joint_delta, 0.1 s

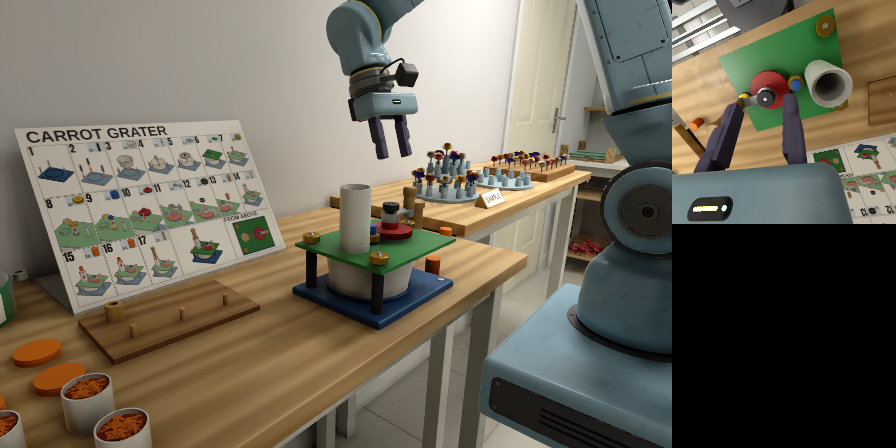R joints 7 17 25 110 -23 86 1, 411 113 242, -34 5 -94, 15 99 0, 42. Torso joints 507. Camera -3 691 328, 64 -72 -28, -75 -67 2

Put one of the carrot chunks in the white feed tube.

R563493443524584515564500
